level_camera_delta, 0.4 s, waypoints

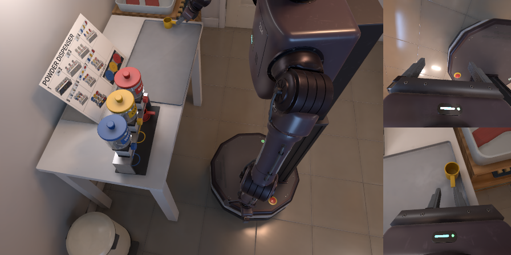R -119 978 1232, -61 76 22, 34 0 94, 31. L 174 1335 313, 0 100 0, -1 0 100, 110. Base. Camera 1807, -5 87 50, 100 6 0

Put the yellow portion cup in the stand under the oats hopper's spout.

R504500519500500500500 L500501499500500500500 B501500500
